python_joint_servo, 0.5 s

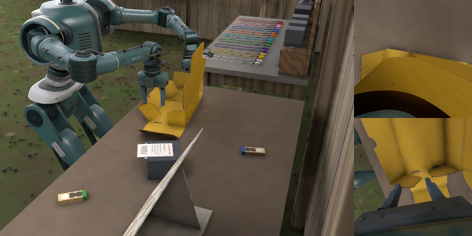R joints 88 34 -92 104 86 -87 -21, 442 -112 98, 3 0 -100, 100 2 3, 63. L joints 84 37 -90 90 84 -70 56, 538 124 83, 18 -21 -96, 2 -98 22, 0. Torso joints 354. Base. Camera 950 -1371 747, -27 84 -47, 95 32 1
right.servo_j([1.540, 0.596, -1.609, 1.819, 1.509, -1.518, -0.370])
right.gripper.move(0.063)
left.servo_j([1.469, 0.640, -1.574, 1.577, 1.469, -1.227, 0.985])
left.gripper.move(0.000)
torso.move(0.354)
base.move(0.000, 0.000, 0.000)

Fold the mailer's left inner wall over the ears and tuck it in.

right.servo_j([1.523, 0.533, -1.623, 1.643, 1.502, -1.491, -0.481])
right.gripper.move(0.062)
left.servo_j([1.458, 0.629, -1.584, 1.556, 1.467, -1.224, 0.975])
torso.move(0.353)
